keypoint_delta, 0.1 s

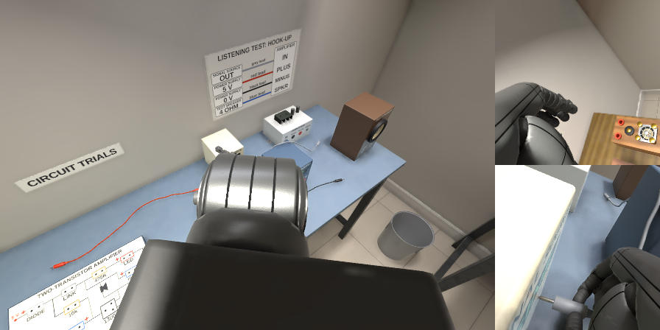R -18 759 638, -16 94 30, 91 2 41, 1, tips 13 28 90, 16 46 91, 5 38 52, -9 36 47, -18 35 42. L -396 92 -436, 0 100 0, 99 0 -12, 81, tips 13 10 103, 18 -89 104, 3 -90 105, -11 -90 102, -24 -88 86. Base. Head -83 48. Camera 1596, 0 75 66, 100 0 0

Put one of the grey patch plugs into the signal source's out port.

R499501502501499503493499499t503512494i503488493m500500501r500500500l500500500 L500500500501500499501500499 B500500500
